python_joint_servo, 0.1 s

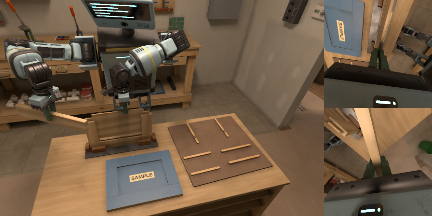R joints 145 60 -117 99 -77 91 -27, 485 -384 303, 4 -6 -100, 88 -47 6, 19. L joints 139 -3 -114 84 -57 72 -15, 442 -68 254, 0 1 -100, -100 -1 0, 6. Torso joints 459. Base. Camera 1208 -77 869, -76 20 -62, 22 97 3
right.servo_j([2.533, 1.039, -2.050, 1.728, -1.340, 1.596, -0.468])
right.gripper.move(0.019)
left.servo_j([2.421, -0.047, -1.987, 1.470, -0.997, 1.254, -0.255])
left.gripper.move(0.006)
torso.move(0.459)
base.move(0.000, 0.000, 0.000)

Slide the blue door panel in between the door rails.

right.servo_j([2.534, 1.038, -2.049, 1.728, -1.339, 1.597, -0.467])
right.gripper.move(0.001)
left.servo_j([2.388, -0.052, -2.008, 1.482, -1.026, 1.217, -0.240])
left.gripper.move(0.000)
